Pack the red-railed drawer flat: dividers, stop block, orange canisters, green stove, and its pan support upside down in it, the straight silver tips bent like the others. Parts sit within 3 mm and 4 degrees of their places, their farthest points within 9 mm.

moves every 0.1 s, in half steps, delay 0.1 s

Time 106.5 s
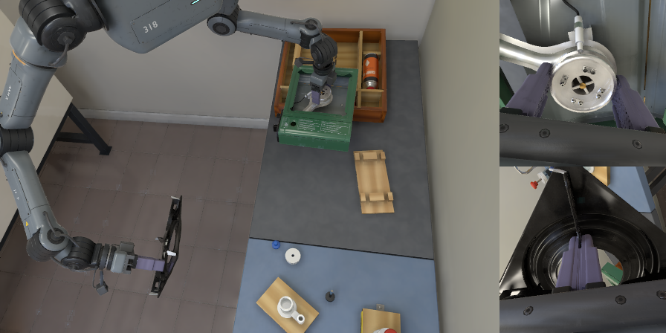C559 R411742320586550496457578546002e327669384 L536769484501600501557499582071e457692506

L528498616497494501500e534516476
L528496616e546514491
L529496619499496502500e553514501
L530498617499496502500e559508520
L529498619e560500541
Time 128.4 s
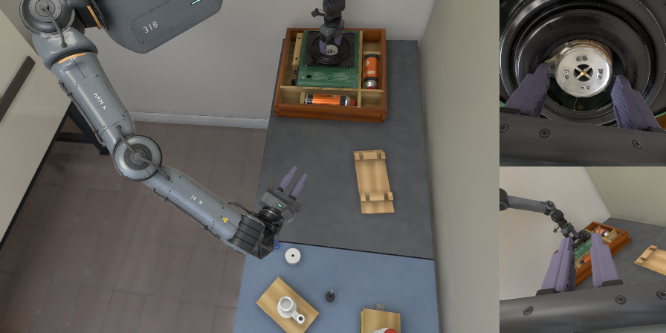C559 R508716371554500584578539450023e421659355 L553790563499600501581500558073e502669549

L501506498
hold
hold
hold
hold
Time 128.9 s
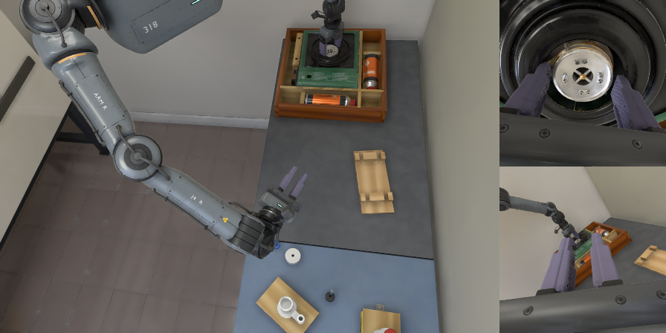C559 R508716372554500584578539450023e421659355 L554792563500600500581500559073e503670548

hold
L499500502502500501490
hold
hold
hold
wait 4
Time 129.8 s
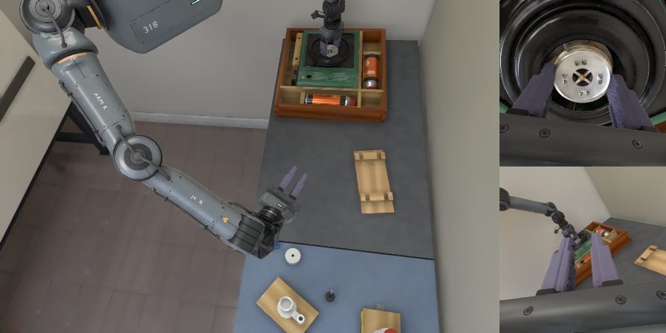C559 R508716372554500584578539450023e421659355 L554792563500600501581500559063e503670548

L501490498
L501480498
L495464497
L487452489
L471450473
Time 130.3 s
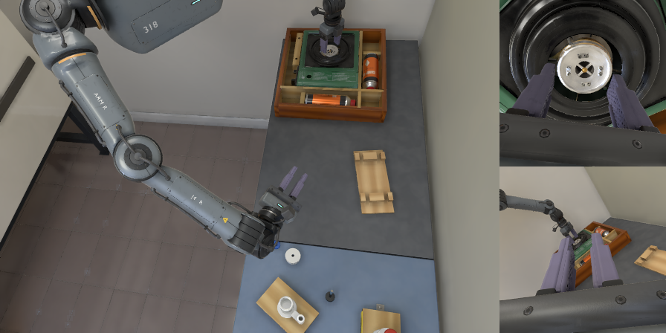C559 R508716372554500584578539451023e421659355 L553786562500600501581500559063e500667551

L455454451
L438462434e421486515
R500500500 L430468424e419492507
L427474422e425492503
L433476427e427502491
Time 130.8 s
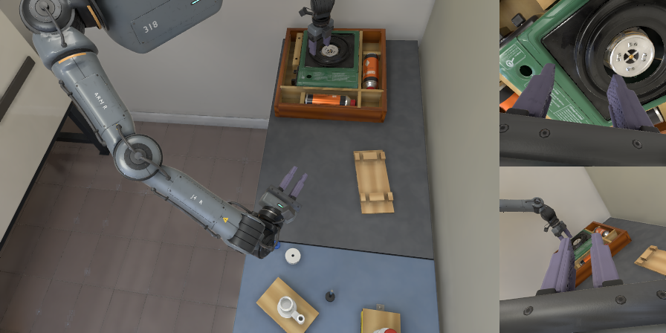C559 R508716372554500584578539451023e421659355 L538775546500600502581499559063e480662557

L449480444e436512480
L467488464e457510483
L486494484
hold
L500500500
